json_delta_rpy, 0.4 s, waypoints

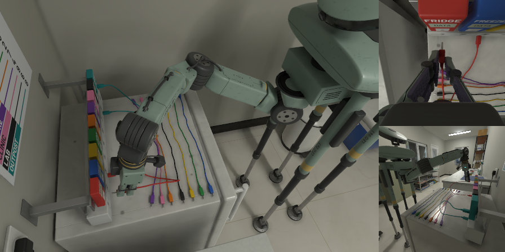R 820 185 142, 25 0 -97, 0 -100 0, 11. Base. Camera 761 526 821, -20 -59 -78, -96 26 5

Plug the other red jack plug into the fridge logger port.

{"arm": {"position": {"x": 10.4, "y": -1.0, "z": -0.7}, "rotation": {"roll": 0.1, "pitch": -0.6, "yaw": -0.2}, "grip": 0.00}}
